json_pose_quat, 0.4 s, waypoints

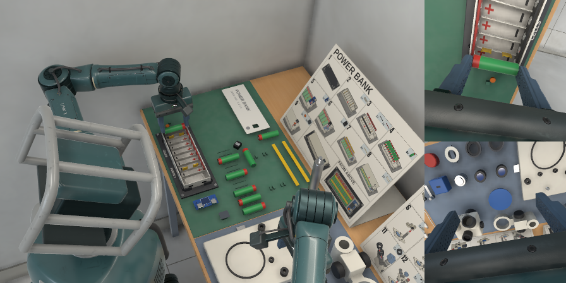R 376 -178 270, 0 0 -100, 0 100 0, 110. L 321 453 60, 0 1 -100, -100 -1 0, 64. Base. Camera 85 -511 1125, 23 61 -76, 93 -36 -1
{"right": {"position": [0.376, -0.178, 0.270], "rotation": [0.000, 0.000, 1.000, 0.000], "gripper": 0.110}, "left": {"position": [0.321, 0.453, 0.060], "rotation": [0.003, -0.709, 0.705, 0.002], "gripper": 0.064}, "base": [0.000, 0.000, 0.000]}

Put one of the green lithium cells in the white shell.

{"left": {"position": [0.321, 0.453, 0.050], "rotation": [0.003, -0.710, 0.704, 0.002], "gripper": 0.055}}
